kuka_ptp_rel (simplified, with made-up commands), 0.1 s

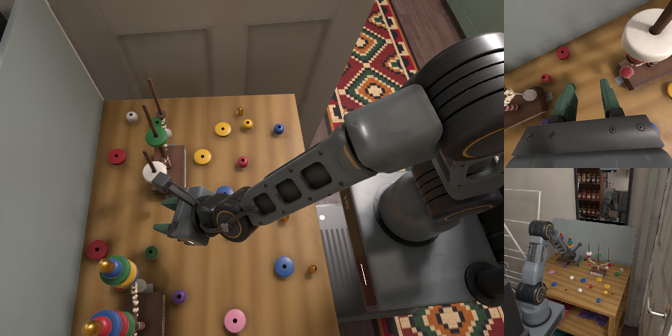R joints -5 25 119 -123 20 -41, 590 -8 110, 73 -22 -64, -29 -96 0, 39. Torso joints 429. Base. Camera 478 187 716, -9 -43 -90, -99 9 6

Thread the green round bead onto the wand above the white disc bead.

PTP_REL {A1 -0.74, A2 3.52, A3 -3.01, A4 -3.88, A5 0.30, A6 3.07}
